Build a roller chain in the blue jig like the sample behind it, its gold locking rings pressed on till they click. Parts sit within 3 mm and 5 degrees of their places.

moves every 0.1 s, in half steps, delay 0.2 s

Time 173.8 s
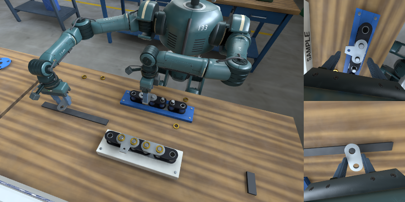C552 R406656364500600500400500506042e418599439 L503641370499600500527500596075e579587352

R633484504500456500500 L587516454500500500496
R633482504500456500500 L587520454500500500500
R635482504501456498500 L587522454500500500495
R635482504501456498500 L587522454
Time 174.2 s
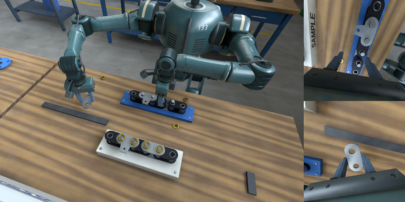C552 R434653366500600500403500474042e418599438 L521642361499600501527500596067e599589348

R634484503498456499500e519492445 L587522454501500498496e587506506
R634482503498456499500e523488434 L587522454
R633482504501458498500 L584520454500500500495
R631484503501458498500 L584522454
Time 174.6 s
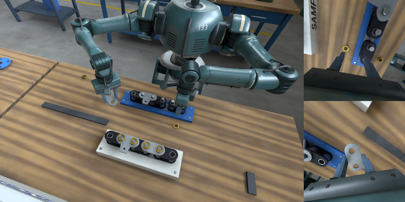C552 R464649366501600499417500444042e422597427 L540647350499600501526499596058e618591349

R632482502500458500500 L586522455500500500496
R634484503500456500500 L586524455
R633484504500456500500 L581524455498500499497e565506528
R628488504498458499500 L574528459
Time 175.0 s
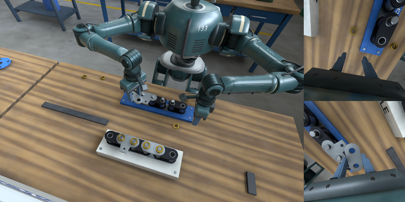C552 R492645367501600500439501421042e433596408 L559651341499600501527499596049e635595355

R617496504499462497500 L564532467
R590516503501470498500 L547538475501500498500
R563528502500480500500 L527534484
R532522502498490499500 L512522493
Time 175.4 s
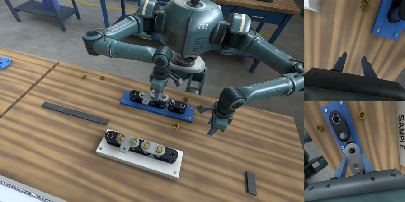C552 R519644368501600500465501406042e450595393 L574658333499600501527499596046e645597359

R510506499
hold
hold
hold
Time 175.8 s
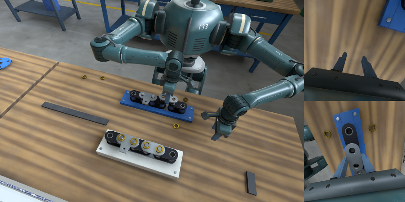C552 R525647368501600500472500404042e453597391 L576662331500600501527499596046e645598360

hold
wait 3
R500504500
R499508497
R499516497502500501500
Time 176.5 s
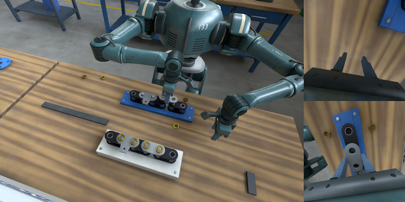C552 R525648368502600500472500404042e453597391 L576662331500600501527499596046e645598360

R500520500
R502520501
R500518500500500500510
R500512500
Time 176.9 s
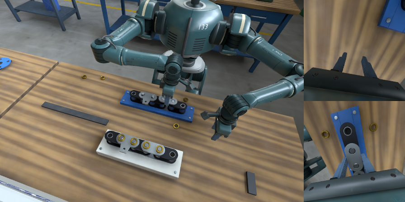C552 R525652368501600501472501404042e453599391 L576662331500600501527499596046e645598360

hold
hold
R500496500 L497496501
R496472502 L482486505
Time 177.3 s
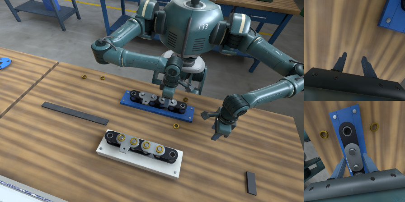C552 R525653368501600501472501404052e453600391 L576662331500600501527499596046e645598360

R487450506 L462474511
R448450521 L433476519
R407464540 L407484526
R385488550 L395494530e415494462
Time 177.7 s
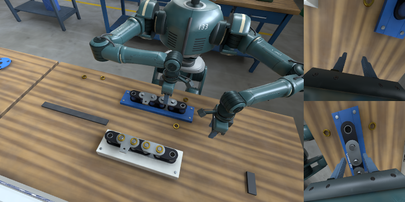C552 R520645370501600501472501404052e449596393 L568658333500600501527499596046e640597357

R380508554500500500497 L394500532e409494468
R382518555 L401508529
R383518553 L412518526
R380520554 L438532519
